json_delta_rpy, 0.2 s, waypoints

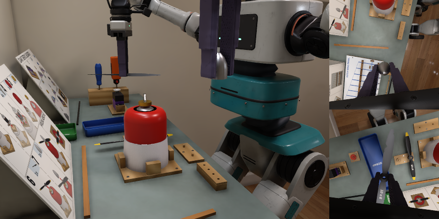R 410 -223 214, 0 1 -100, 51 86 1, 23. L 442 319 296, 0 0 -100, -99 -17 0, 31. Base. Camera 723 672 360, -45 -85 -28, -89 46 0

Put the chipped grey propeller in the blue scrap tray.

{"right": {"position": {"x": -4.3, "y": -27.8, "z": -68.6}, "rotation": {"roll": -0.4, "pitch": 0.1, "yaw": 17.0}, "grip": 0.00}, "left": {"position": {"x": -0.1, "y": -0.2, "z": 0.3}, "rotation": {"roll": -0.1, "pitch": 0.2, "yaw": -0.6}, "grip": 0.00}, "base": {"forward": -0.3, "left": 0.0, "turn_left": 0.0}}
